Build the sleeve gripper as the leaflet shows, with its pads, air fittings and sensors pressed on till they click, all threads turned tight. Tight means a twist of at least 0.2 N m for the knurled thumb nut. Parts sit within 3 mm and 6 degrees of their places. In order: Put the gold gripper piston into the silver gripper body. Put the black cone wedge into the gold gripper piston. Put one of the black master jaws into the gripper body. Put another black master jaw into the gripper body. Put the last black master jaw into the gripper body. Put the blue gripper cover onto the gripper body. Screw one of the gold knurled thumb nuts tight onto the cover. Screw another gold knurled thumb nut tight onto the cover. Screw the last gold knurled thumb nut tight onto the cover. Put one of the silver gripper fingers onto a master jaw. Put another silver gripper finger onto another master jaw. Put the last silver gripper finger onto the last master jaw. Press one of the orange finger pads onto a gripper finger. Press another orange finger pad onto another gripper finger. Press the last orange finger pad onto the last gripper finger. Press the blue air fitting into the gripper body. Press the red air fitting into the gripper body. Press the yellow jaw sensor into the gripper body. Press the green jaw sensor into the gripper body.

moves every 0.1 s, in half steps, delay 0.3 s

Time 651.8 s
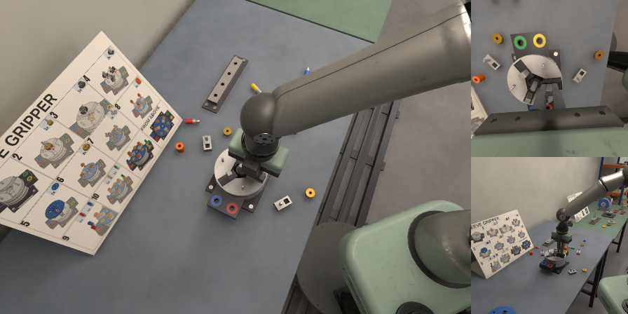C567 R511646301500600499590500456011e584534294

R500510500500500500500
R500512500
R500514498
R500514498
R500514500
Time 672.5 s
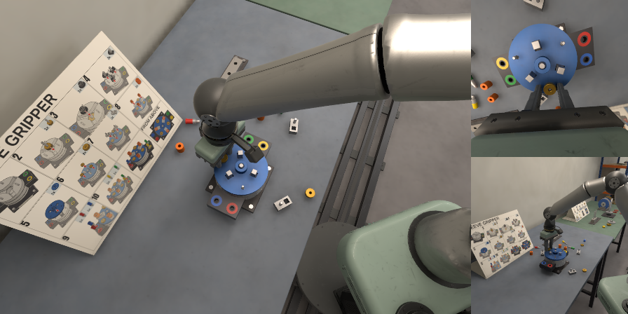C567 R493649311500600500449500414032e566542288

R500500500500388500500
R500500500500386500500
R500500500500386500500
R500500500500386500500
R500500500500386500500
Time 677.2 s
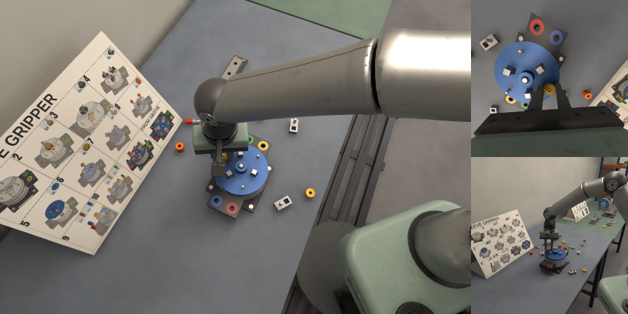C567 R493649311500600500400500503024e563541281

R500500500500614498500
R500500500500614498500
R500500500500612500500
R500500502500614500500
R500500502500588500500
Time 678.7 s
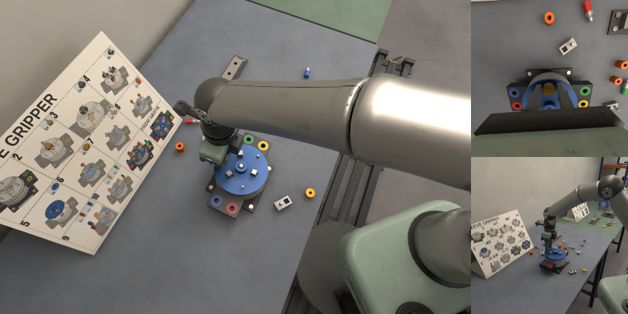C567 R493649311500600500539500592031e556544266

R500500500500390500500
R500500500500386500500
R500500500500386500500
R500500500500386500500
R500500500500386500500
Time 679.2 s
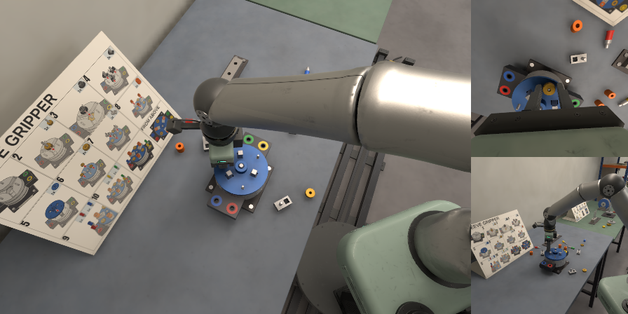C567 R493649311500600500482500598031e558543271

R502500500500386500500
R502500500500386500500
R500500500498386500500
R498500500498386500500
R500500500500386500500
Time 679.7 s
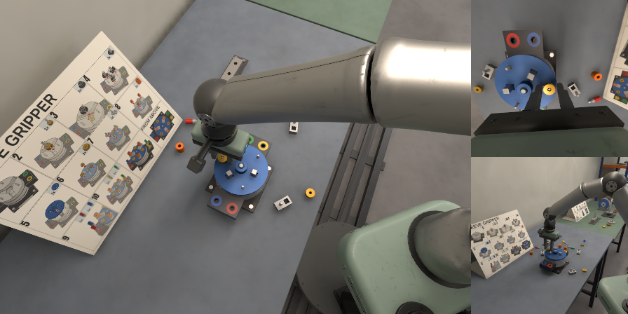C567 R493649311500600500404500528031e562541279

R500500500500386500500
R500500500500386500500
R500502500500388500500
R500502500500386500500
R500500502500386500500
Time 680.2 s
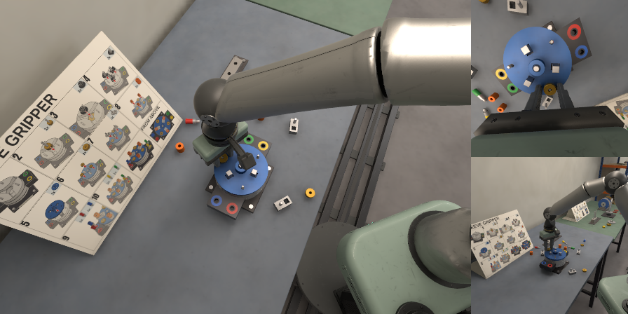C567 R493649311500600500432500427031e565542287

R500498500500388500500
R500500500500386500500
R500502500500386500500
R500500500500388500500
R500500500500386500500
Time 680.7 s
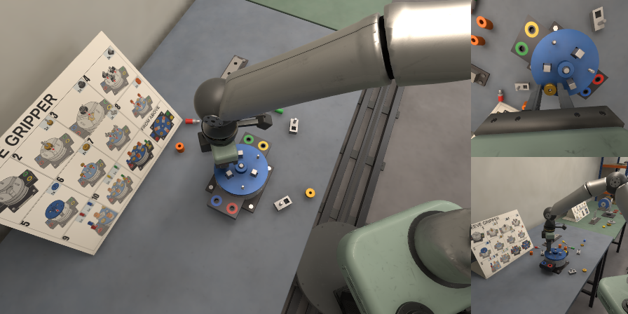C567 R493649311500600500533500406031e569543296

R500500500500386500500
R500500500500386500500
R500500498500386500500
R500502500500386500500
R500502500500388500500
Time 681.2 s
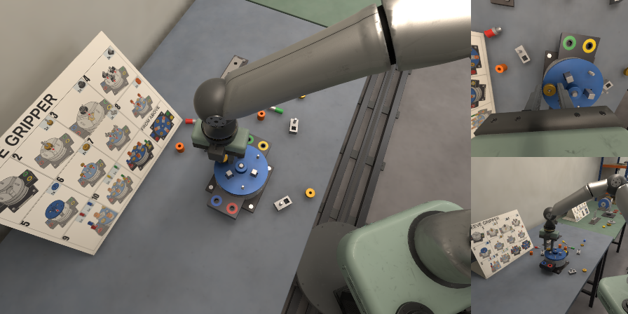C567 R493649311500600500599500487031e572546305

R500500500500386500500
R500500500500386500500
R500500500500396500500
R500500500498436500500
R500500500498478500500
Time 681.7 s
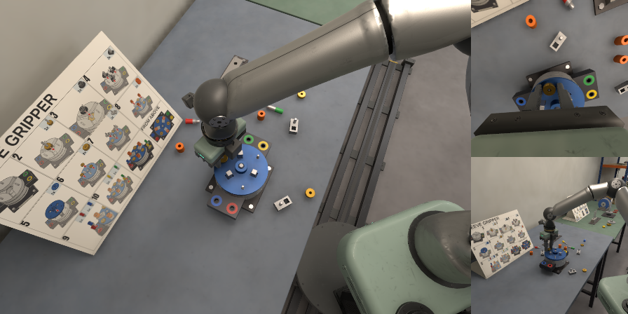C567 R493649311500600500556500583031e574552315

hold
hold
R500502500500500500469
hold
hold
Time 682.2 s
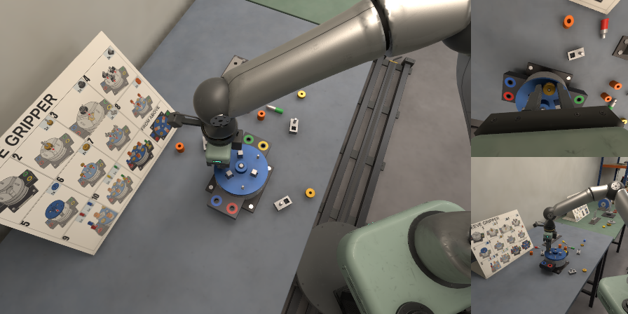C567 R493649311500600500509500600031e576555320

hold
R500500500500508500500
R500500500500550500500
R500500500500592500500
R500500500500610500500
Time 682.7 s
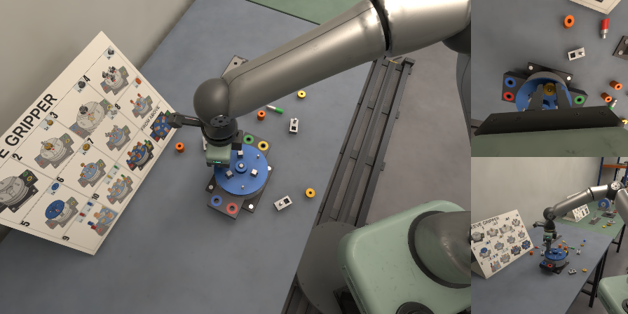C567 R493649311500600500510500600024e575555320

R500500502500614500500
R500500502500614500500
R500500502502614500500
R500500502502614498500
R500500502500614498500
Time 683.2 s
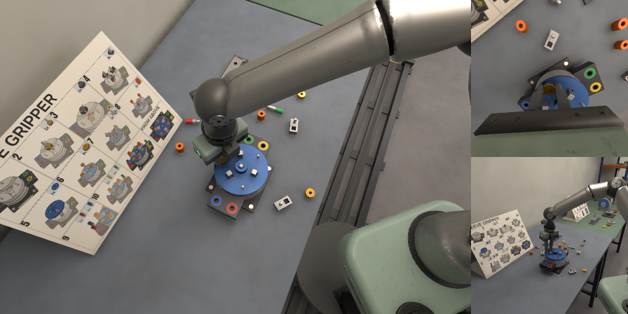C567 R493649311500600499584501554024e574550312

R500500502500614500500
R502500502500614500500
R502500502500614498500
R502500502500614498500
R502500502500614498500
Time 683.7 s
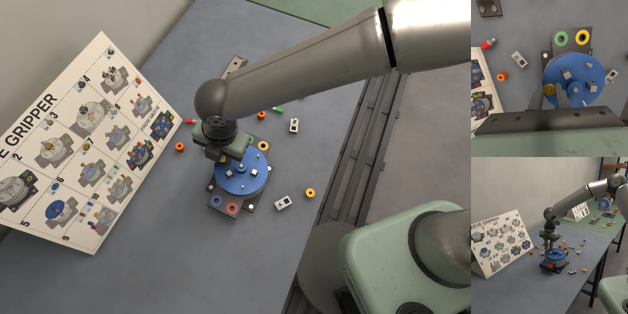C567 R493649311499600500586500449024e571545302

R502500502500614498500
R502500502500614498500
R502500502500614498500
R502500502500614500500
R502500502502614500500
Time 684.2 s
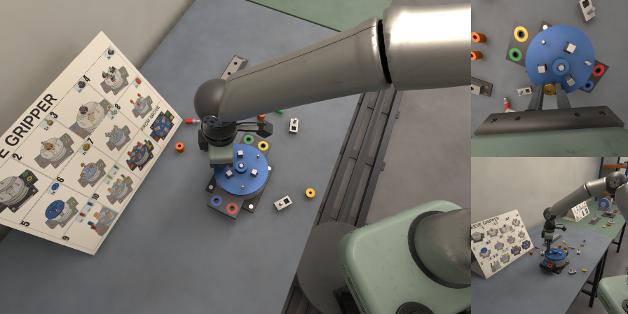C567 R493650311500600500494500400024e567543293

R502500502500614498500
R502500502500614498500
R502500502500614498500
R502500502502614498500
R502500500502614498500
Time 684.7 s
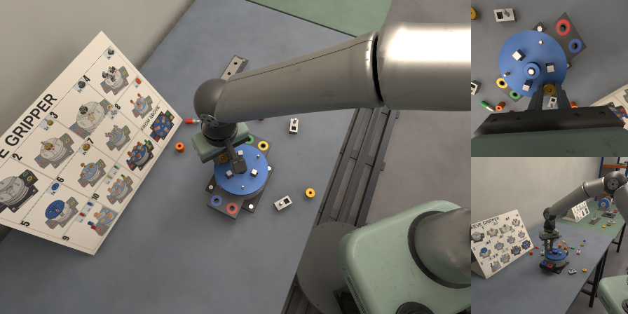C567 R493650311500600499408500460024e564542285

R502500500500614500500
R502500500500612500500
R500500500500612498500
R500500500500614498500
R500500500500614500500
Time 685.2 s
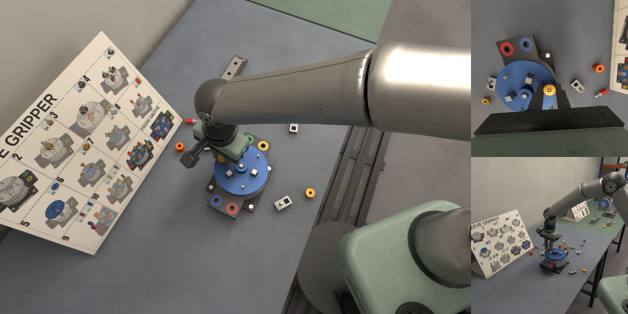C567 R493650311500600499423500564024e561542277

R500500502500614500500
R500498502500606500500
R500498502500566500500
hold
hold
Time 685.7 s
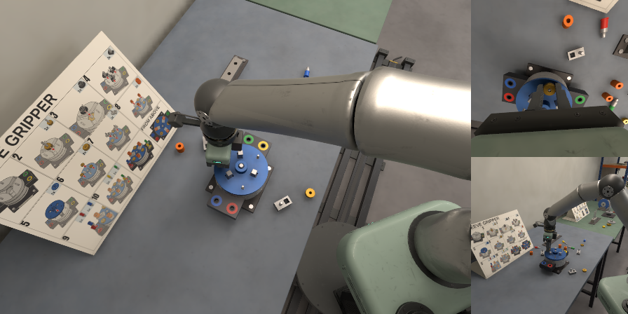C567 R493650311500600500521500598024e557543268

R500498502500500500500
hold
R500498502500500500510
R500498502500498500508
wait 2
R500502498500492500500
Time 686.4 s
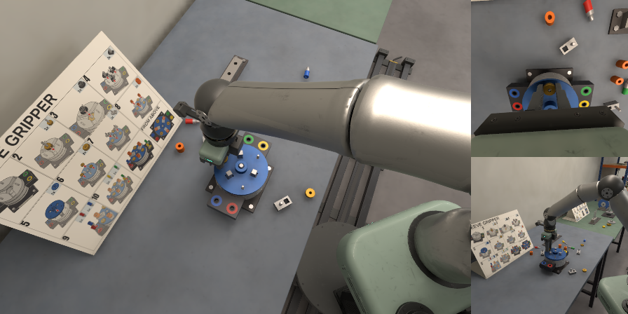C567 R493650311500600500540500592032e556544266

R500502498500452500500
R500500500500408500500
R500498502500390500500
R500500500500386500500
R500500498500386500500
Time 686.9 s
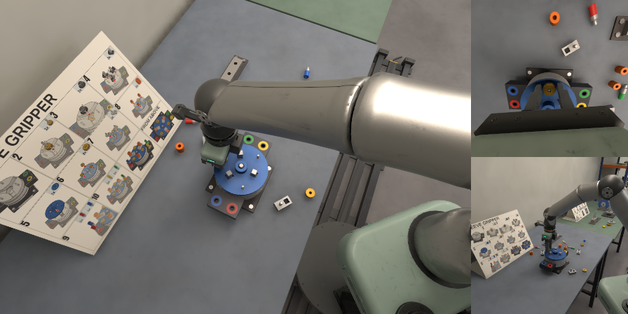C567 R493650311500600500524500597032e557544267

R502500500500386500500
R502500500500386500500
R500500500500388500500
R500500500500386500500
R500500500500386500500
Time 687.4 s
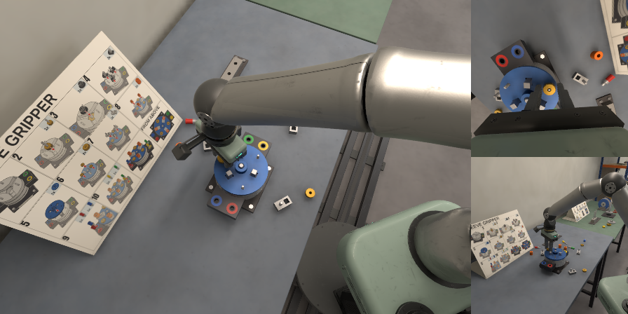C567 R493650311500600500425500566032e560542276

R500500500500388500500
R500500500500388500500
R500502500500386500500
R500502500500386498500
R500500500500386498500
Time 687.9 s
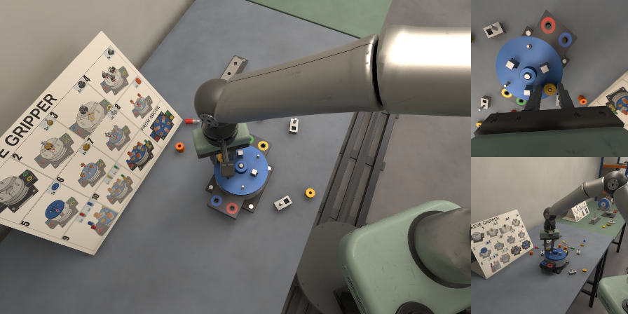C567 R493649311500600500407500464032e564541284

R500500500500386500500
R500500500500388500500
R500500500500388500500
R500500500500386500500
R500500500500386500500
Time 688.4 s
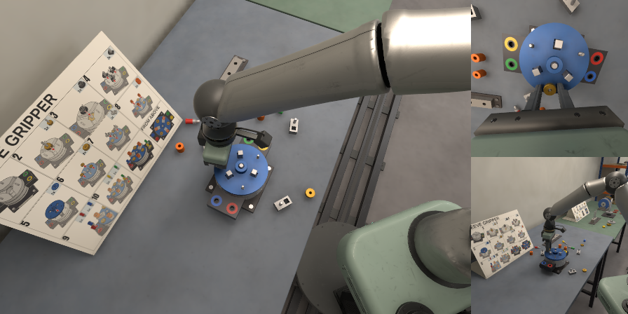C567 R493650311500600501490501401032e567542292

R498500500500388500500
R500500502500388500500
R500500500500386500500
R500500500500386500500
R500500500500386500500
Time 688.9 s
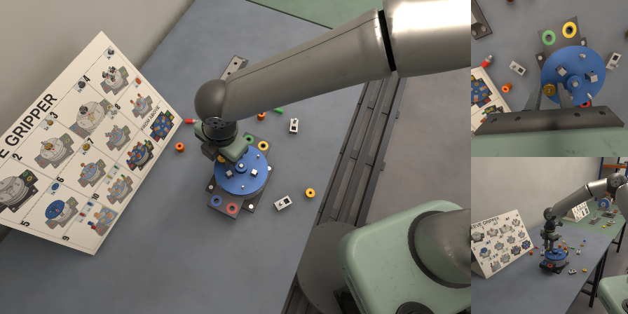C567 R493650311499600500583501445032e570545301

R500502500500388498500
R500502500500388500500
R500500500500386500500
R502500500500386500500
R500500500498396500500
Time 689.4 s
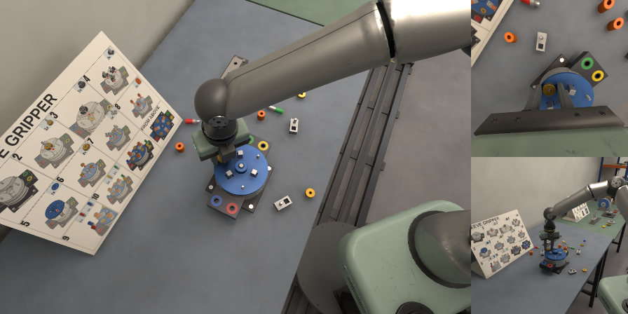C567 R493650311500600500587500549032e573549311

R500500500498436500500
R500500500500478500500
R500500498
hold
R500500500500500500469
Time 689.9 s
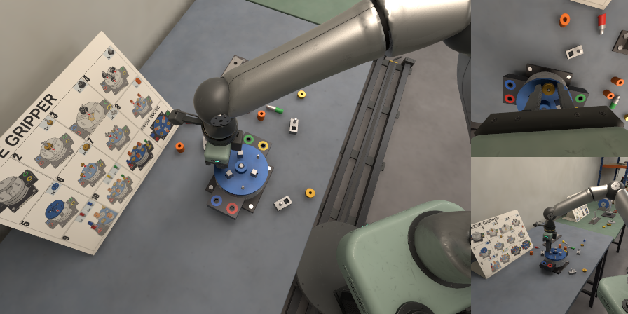C567 R493650311500600499513501599032e576555319

R500500500
hold
hold
R500500500500508500500
R500500500500548500500
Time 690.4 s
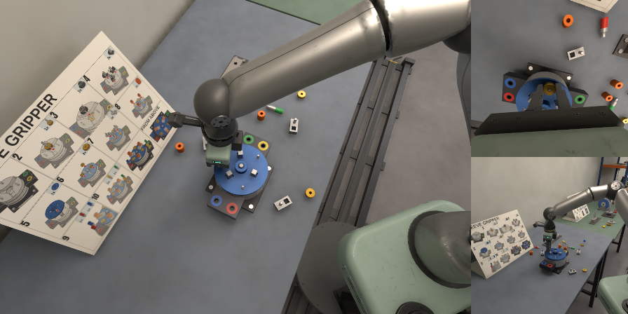C567 R493650311500600500511500599024e575555319

R500500500500590500500
R500500502500608500500
R500500502500612500500
R500500502500612500500
R500500502500612500500
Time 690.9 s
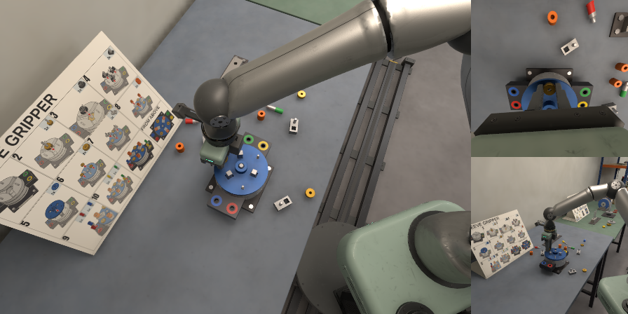C567 R493650311500600500545500589024e575553316

R500500502502610500500
R500500502502610498500
R500500502500610498500
R502500502500612500500
R502500502500612500500
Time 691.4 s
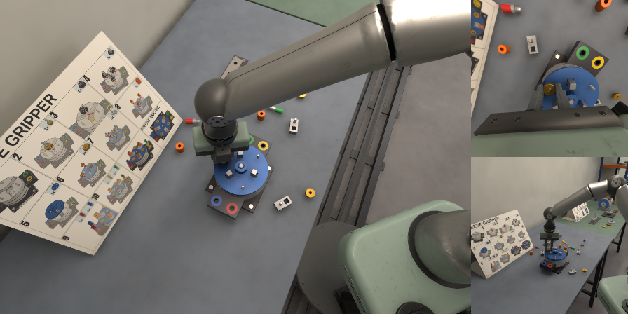C567 R493650310499600500600501503024e572547306

R502500502500610498500
R502500502500610498500
R502500502500612498500
R502500502500612498500
R502500502500610498500
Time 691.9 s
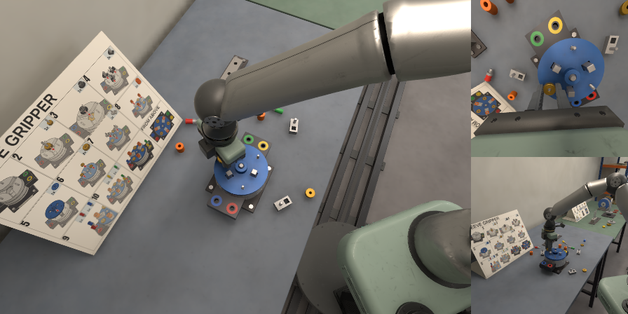C567 R493650311499600500551500414024e569544297

R502500502502610500500
R502500502502610500500
R502500502500610498500
R502500500500612498500
R502500500500610500500
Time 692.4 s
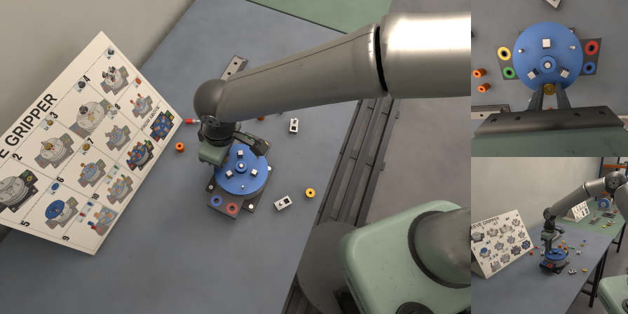C567 R493650311500600500449500414024e566542288

R502500500500610500500
R502500500500612500500
R502500500500612498500
R500500500500610498500
R500500500500610498500
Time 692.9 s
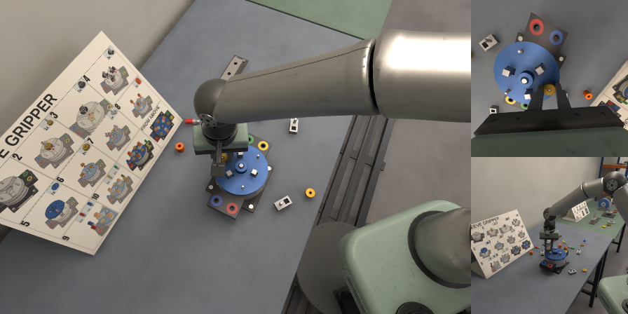C567 R493650311500600500400500503024e562542281

R500500500500610500500
R500500500500610500500
R500500500500612500500
R500500500500608498500
R500500502500582498500
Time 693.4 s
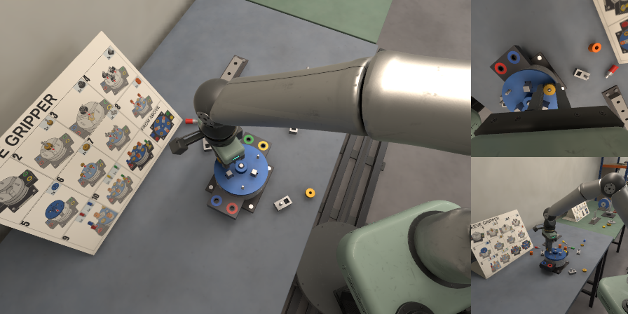C567 R493650311500600499454500589024e559542273

R498500502502550500500
R500500502502524500500
R502500500500508500500
hold
hold
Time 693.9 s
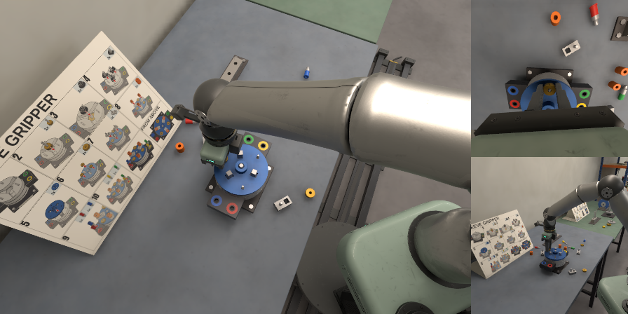C567 R493650311500600500534500594024e556544266

R502500500500500500510
R502500500500500500507
hold
R498500500
hold
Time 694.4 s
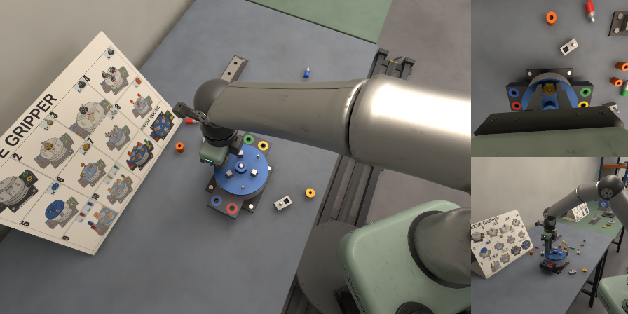C567 R493650311500600500537500593034e556544266

hold
hold
R500480500
R505462505500494500503
R531454531500462500500
R557458562500426500500
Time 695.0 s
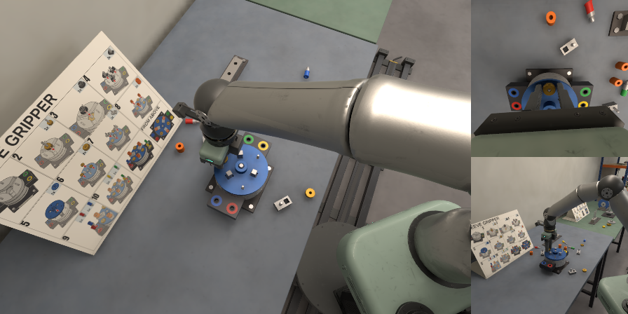C567 R493649311500600500537500593031e556544266

R571472575500408500500
R573488576500404500503
R569498573500402498500
R565502570500402498500
R562506568500402500500
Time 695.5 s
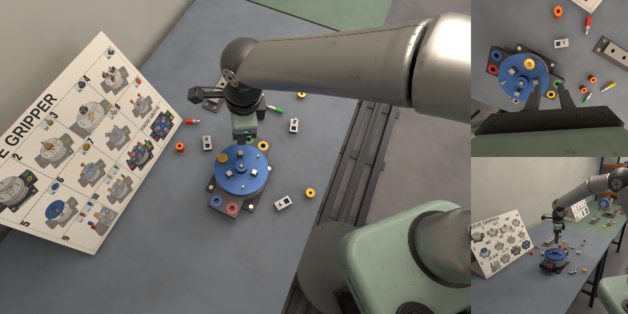C567 R505639324500600500481500598037e566537273

R562510568500402500503
R560512567500402500500
R560514565500402500500
R563518564500404498500
R560522565500404498500
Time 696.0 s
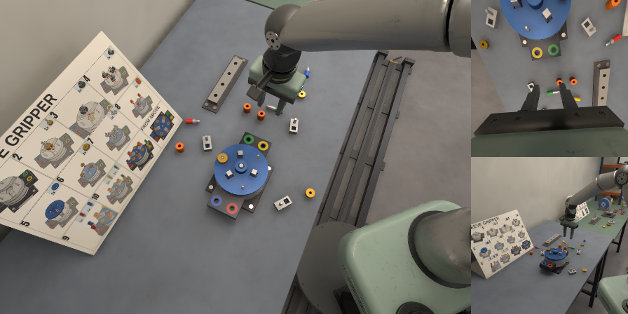C567 R524641343500600500409500542040e576535286

R560528567500402500500
R562536568500402500500
R562548566500404500500
R557560562500408500500
R540560543500426500500
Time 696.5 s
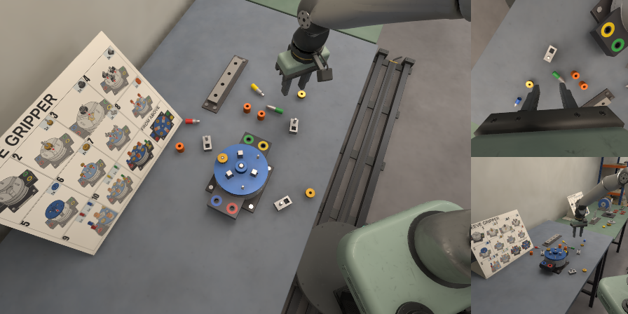C567 R541647361500600500412500452040e584536300

R520552520500450500500
R507530507502474500500
hold
R500500500500500500500
hold
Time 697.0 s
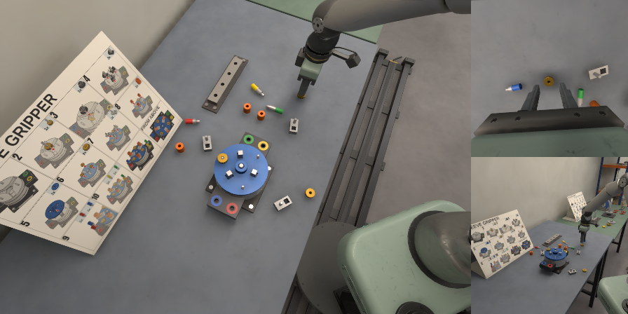C567 R552662373500600500461500408040e590544315

R500504500
R498518498
R498534500
R500538500
R500534500
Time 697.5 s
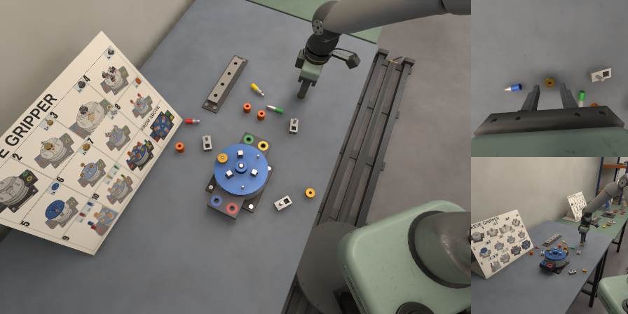C567 R552663373500600500463500407040e590544316

R500518500
R500506500
R500500500
R500500500500500500460
hold
